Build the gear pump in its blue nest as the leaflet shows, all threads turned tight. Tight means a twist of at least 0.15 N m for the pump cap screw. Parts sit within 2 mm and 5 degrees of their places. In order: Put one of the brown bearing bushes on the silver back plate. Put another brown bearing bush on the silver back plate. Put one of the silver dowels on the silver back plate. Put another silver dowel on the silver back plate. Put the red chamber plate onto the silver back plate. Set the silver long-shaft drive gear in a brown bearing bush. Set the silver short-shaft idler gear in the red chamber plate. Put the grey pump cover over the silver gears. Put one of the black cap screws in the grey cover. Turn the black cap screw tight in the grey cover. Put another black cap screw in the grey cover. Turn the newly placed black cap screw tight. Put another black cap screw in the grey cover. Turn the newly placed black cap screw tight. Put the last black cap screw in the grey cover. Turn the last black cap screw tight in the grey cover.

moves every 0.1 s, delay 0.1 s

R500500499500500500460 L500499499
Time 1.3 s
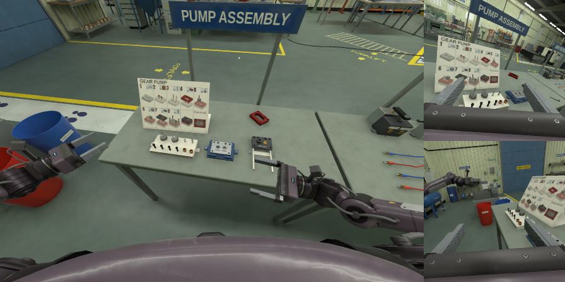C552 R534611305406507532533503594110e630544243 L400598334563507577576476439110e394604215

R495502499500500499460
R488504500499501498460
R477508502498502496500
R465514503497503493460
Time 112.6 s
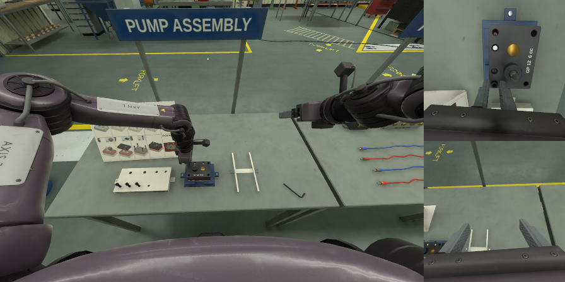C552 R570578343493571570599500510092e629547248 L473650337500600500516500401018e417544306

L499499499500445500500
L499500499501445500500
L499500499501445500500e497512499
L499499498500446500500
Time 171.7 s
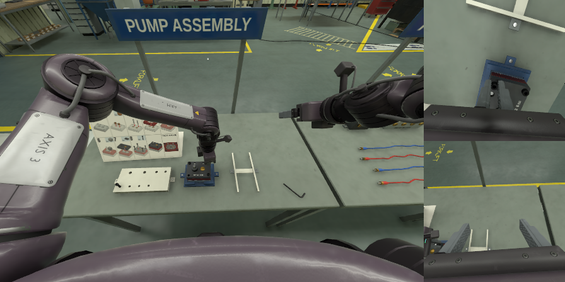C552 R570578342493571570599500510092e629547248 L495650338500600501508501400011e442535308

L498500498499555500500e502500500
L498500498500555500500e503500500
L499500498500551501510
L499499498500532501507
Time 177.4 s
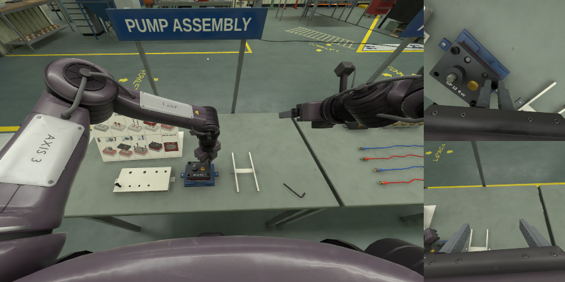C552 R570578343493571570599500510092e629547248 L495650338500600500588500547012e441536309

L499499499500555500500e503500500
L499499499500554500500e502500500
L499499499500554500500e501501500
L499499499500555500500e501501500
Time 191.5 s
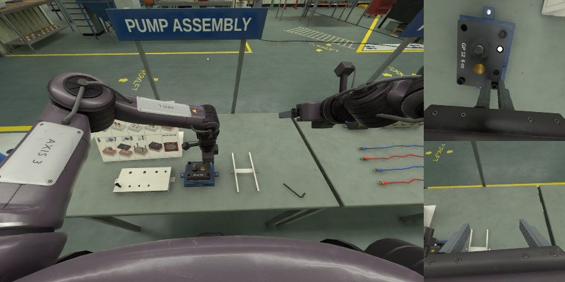C552 R570578343493571570599500510092e629547248 L495650338500600500503500600012e437543310

L500498498500555500500e513482498
L499498498500555500500
L499498498500555500500e507493499
L499498498500555500500e501500500
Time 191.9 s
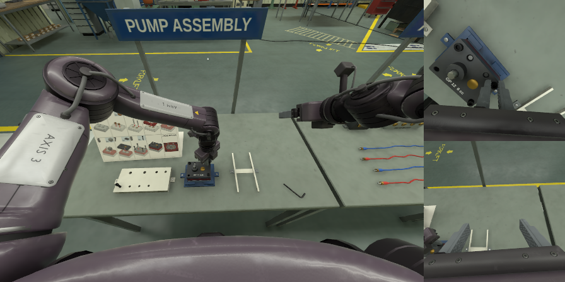C552 R570578342493571570599500510092e629547248 L495650338500600500577500564012e441536309

L499498497500554500500e500504501
L499498497500555500500e501501500
L499498497500555500500e503500500
L499498497500554500500e501500500
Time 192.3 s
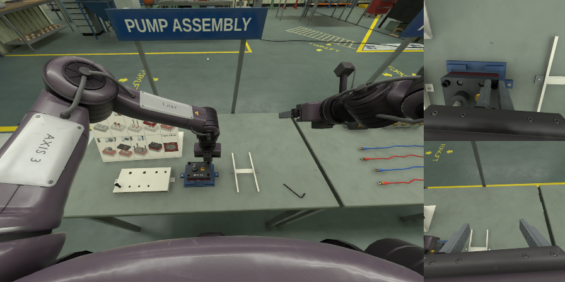C552 R569578342493571570599500510092e629547247 L495650338500600501597500476012e441536308

L499498498500554500500e501504501
L498498498500555500500e502504501
L498498498500555500500e503500500
L498497498500555501500e503500500
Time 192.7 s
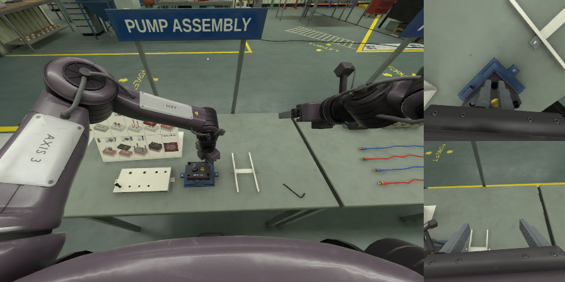C552 R569579342493571570599500510092e629547248 L495650338500600500548500412012e441536309

L498497498500555501500e502501500
L498497498500555500500e502501500
L498497499500555500500e503500500
L498497499500554501500e503500500
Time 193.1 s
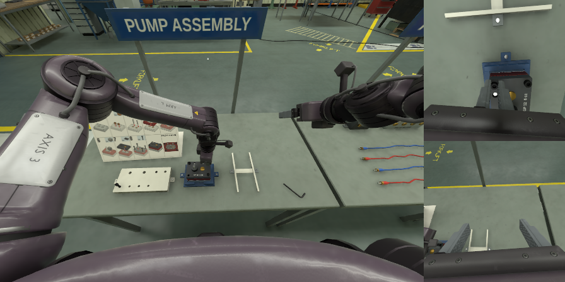C552 R569578342493571570599500510092e628547248 L495650337500600500466500406012e441535308

L498497499500554501500
L498497499500542501510
L498497500500520500506
L498497500500505500500
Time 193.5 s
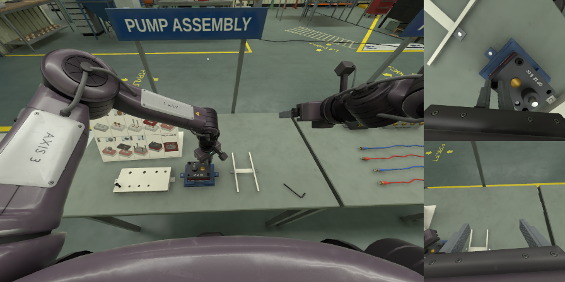C552 R569578342493571570599500510092e628547248 L495650337500600500420500441012e443533308

hold
hold
hold
L500500498500487500500
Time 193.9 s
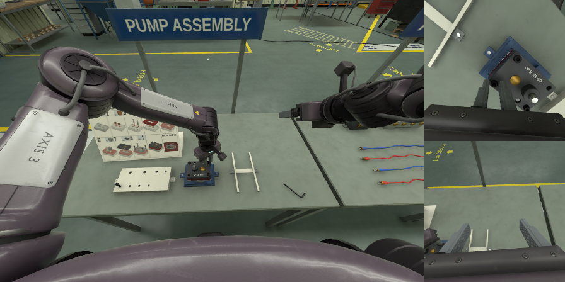C552 R569578343493571570599500510092e629547248 L495649338500600500419500441018e443533308

L500500498500465500500
L499499499500450500500
L499499499500446500500
L499500499500446500500
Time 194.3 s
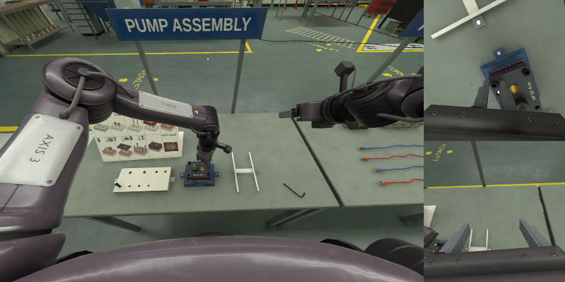C552 R569578343493571570599500510092e629547248 L495649338500600500473500404018e439539309

L499500499500445500500
L499499498501445500500
L499499499501445500500
L499499499500445500500
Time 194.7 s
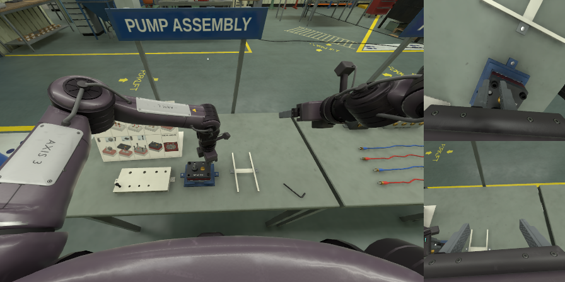C552 R570578343493571570599500510092e629547248 L495649338500600500553500415018e435546310

L498500499500445500500
L499500498500446500500
L499499499500446500500e500508500
L499499499501445500500e502502501
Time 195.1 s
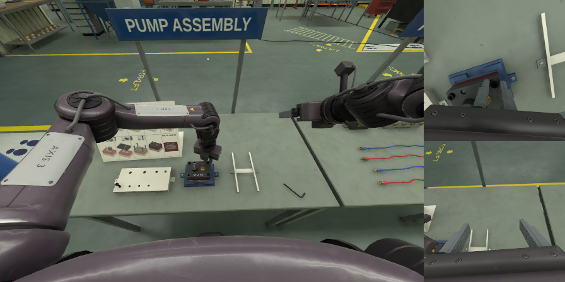C552 R570578343493571570599500510092e629547248 L495650338500600500598500482018e433552310

L500499499501445500500e503497500
L499499498500445500500
L499499499500445500500e502502500
L498501499500446500500e503498500
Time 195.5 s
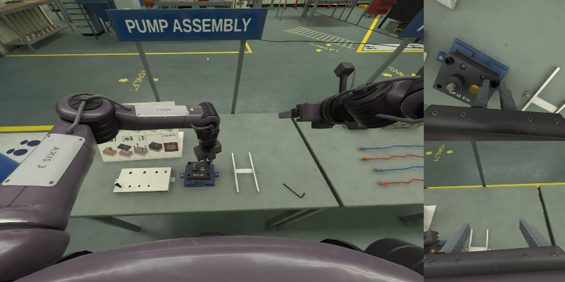C552 R570579343493571570599500510092e629547248 L495650338499600500579501562018e433553310

L500499499501446500500e503498500
L499499498500445500500e502499500
L499499498500445499500e501501501
L499499499500445500500e503501501
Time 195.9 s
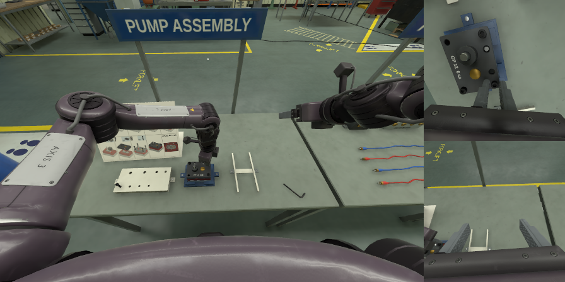C552 R570579343493571570599500510092e629547248 L495650338500600500508500600018e433552310

L499500499500445500500e503504501
L499499499501445500500e501502500
L499499499500445500500e502501500
L499499499500445500500e503499500
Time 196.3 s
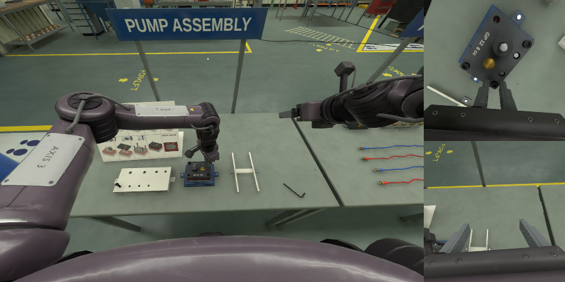C552 R570578343493571570599500510092e629547248 L495650338500600500431500572018e433553310

L499499498500445500500
L499499499500458500500
L499500499500480499500
hold
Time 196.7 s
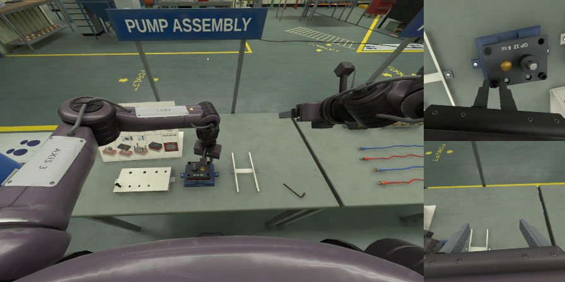C552 R570578343493571570599500510092e629547248 L495650338500600500402500521018e432555309

hold
hold
L499499499500500500482
hold
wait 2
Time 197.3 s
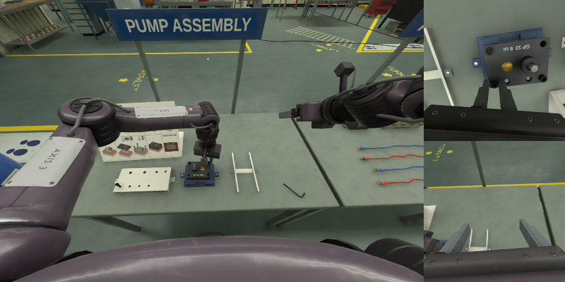C552 R570578343493571570599500510092e629547248 L495650338500600500402500521018e432555309

hold
hold
L499499499500512500500
L499499499500534500500e506489501
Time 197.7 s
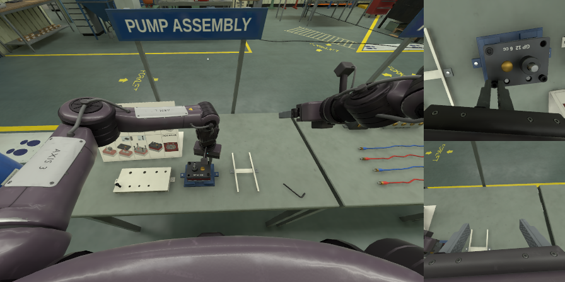C552 R570578343493571570599500510092e629547248 L495650338500600500404500528011e432555310

L499499499501549500500
L499499499501552500500
L499499498500553500500
L499499498500553500500e509483500
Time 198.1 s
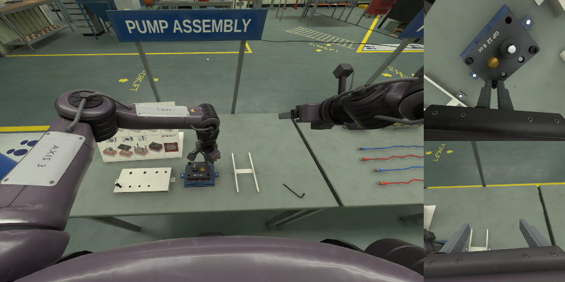C552 R570579343493571570599500510092e629547248 L495651338500600500451500587011e434550310

Re499501503 L499499499500553500500
L499499499500553501500
L499499499500553501500
L499499499500553500500
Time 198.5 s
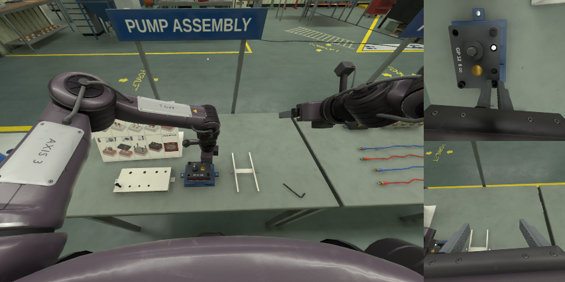C552 R570578343493571570599500510092e629547248 L495650338499600500519500598010e437543310

L499499499500553500500
L499499499500553500500
L499499499500553500500e507493499
L499499499500553500500e502499500
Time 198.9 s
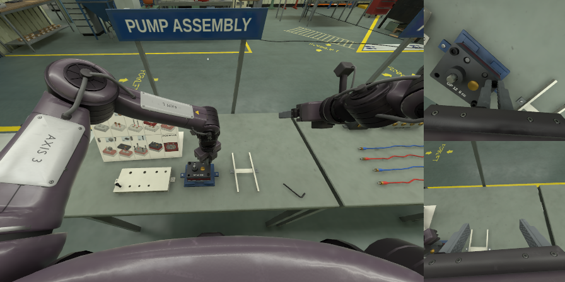C552 R570579343493571570599500510092e629547248 L495650338499600500589501545010e441536309

L499498499500553500500e501500500
L499498499500553500500e501500500
L499498499500553499500e501500500
L499498499500553499500e500501500
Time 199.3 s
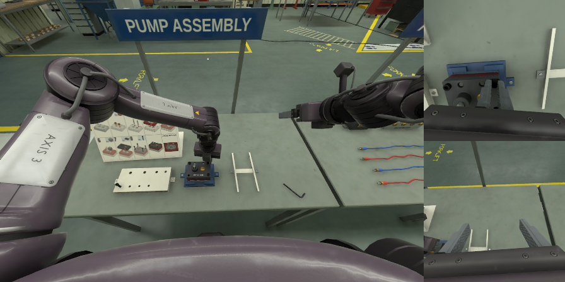C552 R570579343493571570599500510092e629547248 L495650337500600500594500467010e441536309

L499498499500553500500e503500500
L499498499500554500500e504499500
L499499499500554500500e502500500
L499499499500554500500e501501500
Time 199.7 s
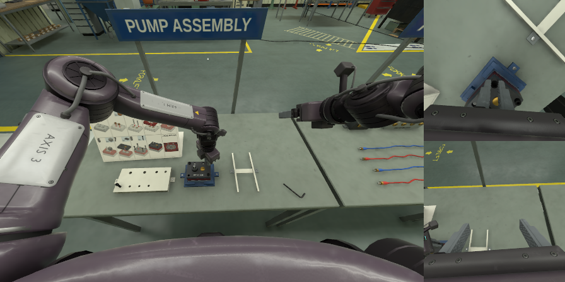C552 R570579343493571570599500510092e629547248 L495650338500600500541500409012e441536309

L499499499500554500500e502500500
L499499499500553500500e501500500
L499499499500541500500
L499499499500521500500
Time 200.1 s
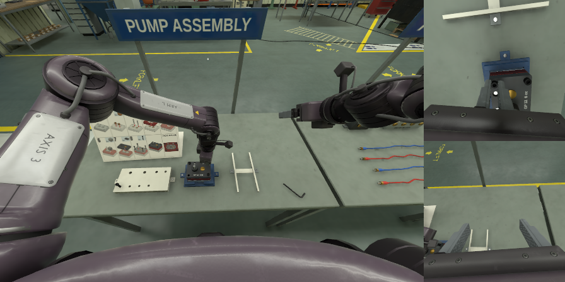C552 R570578343493571570599500510092e629547248 L495650338500600500470500405012e442535309

hold
hold
L499499499500523500500e498505501
L499499499500543500500
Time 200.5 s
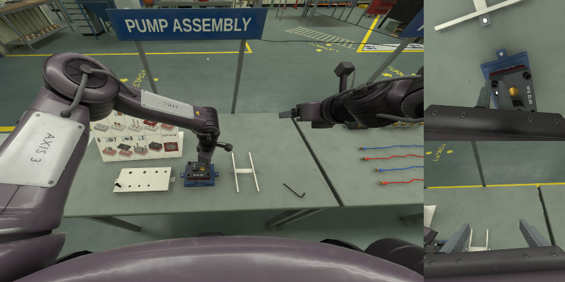C552 R569578343493571570599500510092e629547248 L495650338499600500452500412012e442535309

L499499499500531500500
L499499499500511500500
hold
hold
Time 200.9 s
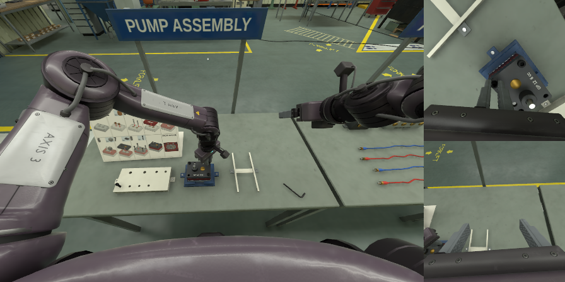C552 R570578343493571570599500510092e629547248 L495650338500600500430500429011e443534308

L499499499500500500510
L499499499500500500508
hold
hold
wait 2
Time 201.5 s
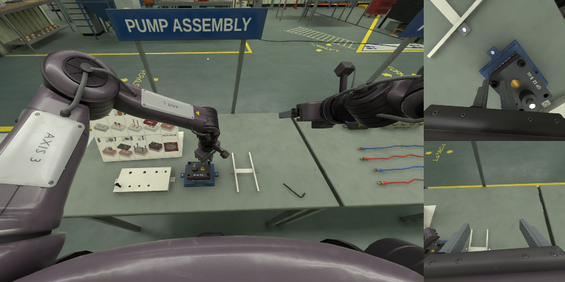C552 R570578343493571570599500510092e629547248 L495650338500600500429500429019e443534308

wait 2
L499491498
L497483498500498500513
L488478497500491500500
L478479494500482499500
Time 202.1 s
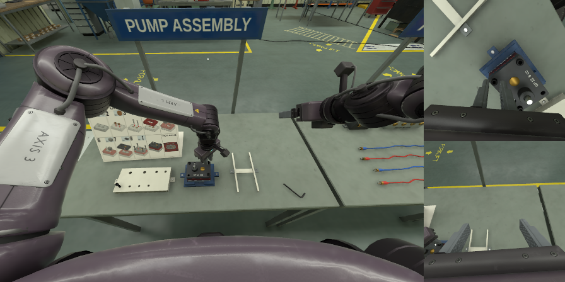C552 R569578343493571570599500510092e628547248 L494645338499600500432500427019e439530307

L471485492500467499500
L467493491500453500500
L462499490500447500500
L459501490500446500500
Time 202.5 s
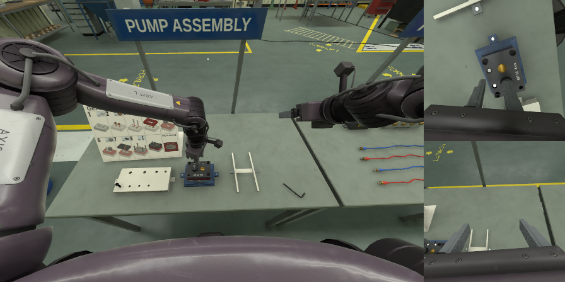C552 R569578343493571570599500510092e629547248 L482640335500600500481500402032e422531305

L458501489500446500500
L458501488500446500500e461509485
L458501488500446500500e462508482
L457502489500446500500e464509480
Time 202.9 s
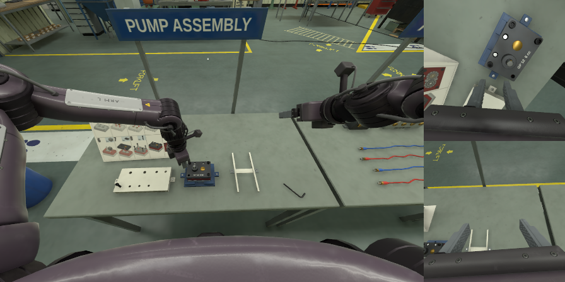C552 R570578343492571570599500510092e629547248 L466640331500600500551500414032e408534300

L457502489500446500500
L457501489499446500500
L457501489500446500500
L457502489500446500500e473507472
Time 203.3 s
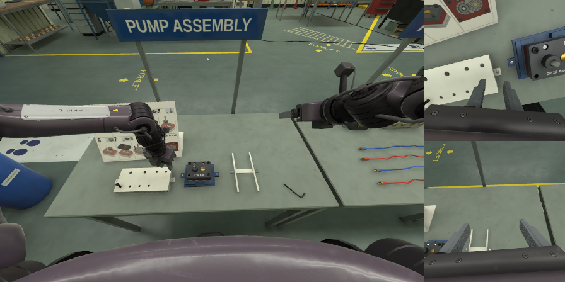C552 R570579343492571570599500510092e629547248 L445642326500600500599500490032e388540286

L458501489500446500500
L458501489500446500500
L458502489500446500500
L458502489499447500500
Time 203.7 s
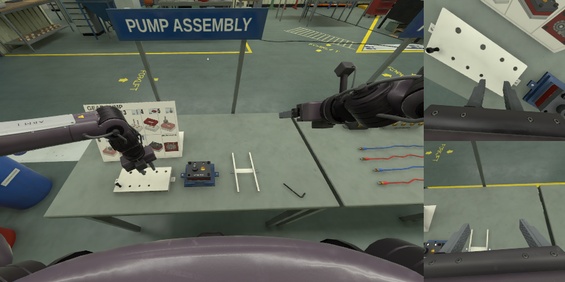C552 R570578343493571570599500510092e629547248 L426642322501600500575499567032e377544272

L458501490499447501500
L458501490500446501500e488505472
L459501489500446500500e490504472
L461502490500448500500e491505474
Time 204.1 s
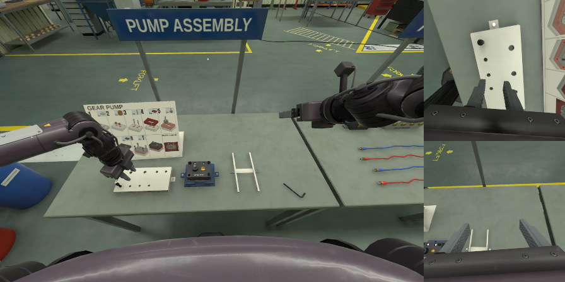C552 R570578343493571570599500510092e629547248 L407643318500600500502500600032e371547258

L467506491500454501500
L473510492500463501500
L483514495500478500500
L493515498
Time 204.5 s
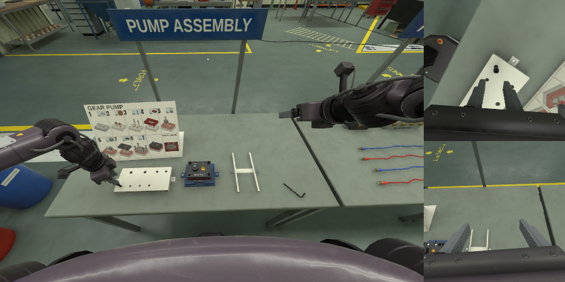C552 R570578343493571570599500510092e630547248 L394647315500600500442500581032e369550252

L498509499
hold
L501499499
hold
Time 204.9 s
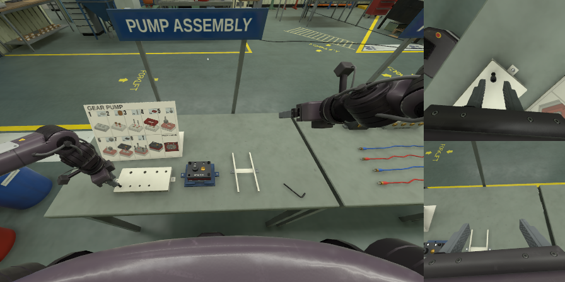C552 R570578343493571570599500510092e629547248 L393650315500600500440500580032e369550252

hold
hold
hold
L502499500
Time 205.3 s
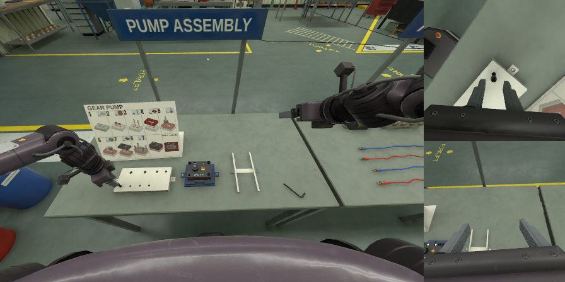C552 R570578343493571570599500510092e629547248 L393650315500600500440500580032e369550252

hold
hold
hold
L499506497500500500492
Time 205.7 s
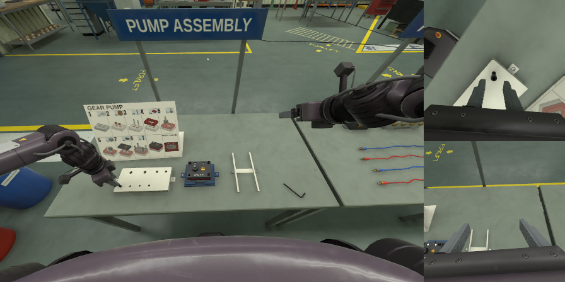C552 R570578343493571570599500510092e629547248 L393650315500600500440500580032e369550252

L498512496
L499515496
L500513498
L500508499
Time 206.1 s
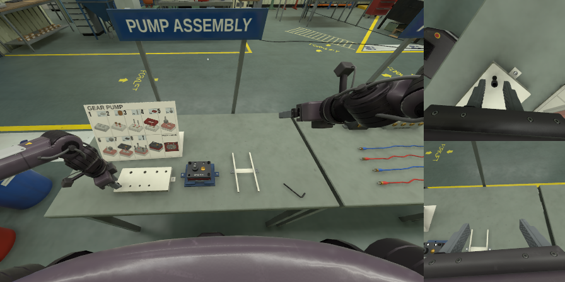C552 R570578343493571570599500510092e630547248 L393656314500600500440501580032e370551254

hold
hold
L501499498500500501470
hold
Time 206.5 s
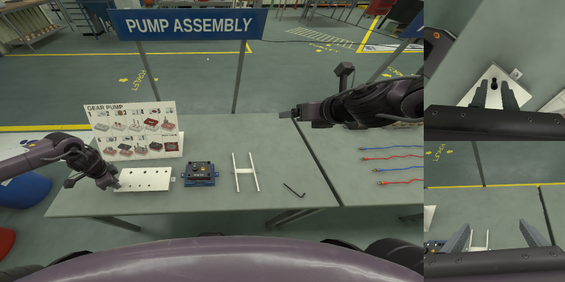C552 R570578343493571570599500510092e629547248 L393657314500600500440500580012e370551254

hold
hold
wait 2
L500487499
L501475499
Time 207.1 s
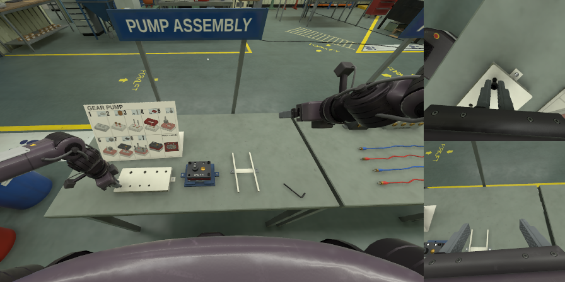C552 R570578343493571570599500510092e630547248 L393655314499600500440500580011e370551253

L509473500500498500500
L520478501500496500500
L534482504500493500500
L545486505500489500500
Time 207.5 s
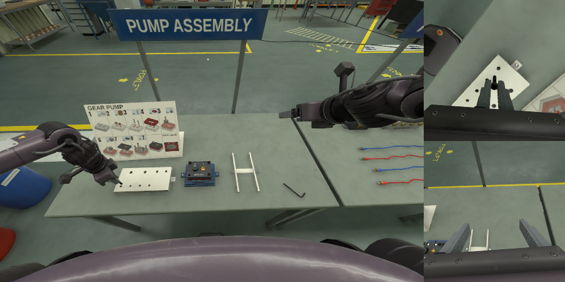C552 R570578343493571570599500510092e630547249 L401645315500600500435500576011e370549254

L550489505500487500500
L551491504500487499500e513492534
L551491504500488499500
L551490504500488500500
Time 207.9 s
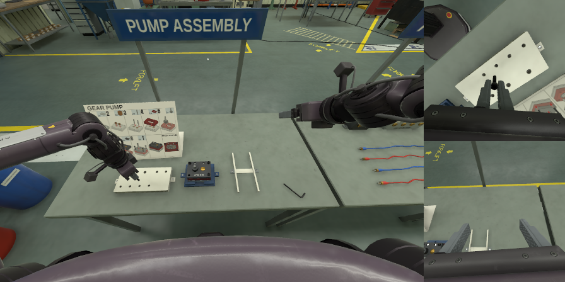C552 R570579343493571570599500510092e629547248 L423641317500600500422500563011e375547268

L551491504500488500500
L551491504500488499500e526490538
L551491505500488499500e532484539
L550490505500487500500e535481537
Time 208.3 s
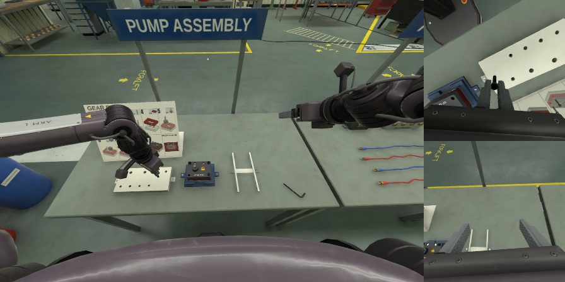C552 R570578343493571570599500510092e629547248 L443637319500600500413500549011e383544281

L550490504500487500500e538484534
L549491504500488499500
L545497504500489499500
L537505503500490500500
